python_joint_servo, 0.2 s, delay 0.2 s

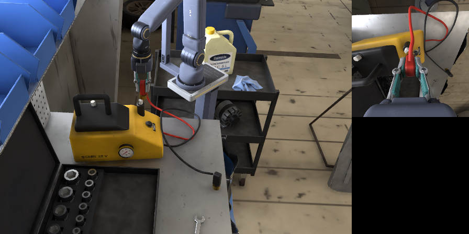R joints -6 0 2 113 0 67 -38, 421 42 1134, -1 1 -100, -71 70 1, 21. Camera 1064 846 1890, -54 -52 -66, -72 69 4
arm.servo_j([-0.102, 0.006, 0.029, 1.965, 0.006, 1.176, -0.664])
arm.gripper.move(0.021)

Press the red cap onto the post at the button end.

arm.servo_j([-0.088, 0.018, 0.016, 1.958, -0.005, 1.173, -0.689])
arm.gripper.move(0.012)
